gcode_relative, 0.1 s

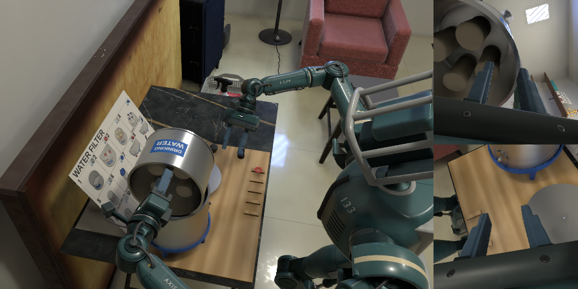R 438 -242 949, 16 70 -70, 98 -21 1, 42. L 559 91 1130, -1 -100 -2, -48 -1 88, 33. Base. Camera 333 682 1836, 12 -72 -69, -98 -20 3

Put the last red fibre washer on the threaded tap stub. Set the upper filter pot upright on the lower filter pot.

T1 G91 G1 X-8.3 Y-8.2 Z-10.3 A-5.5 B-5.1 C6.8 S42.1
T2 G91 G1 X3.3 Y-1.2 Z5.0 A-0.1 B8.5 C0.1 S30.2
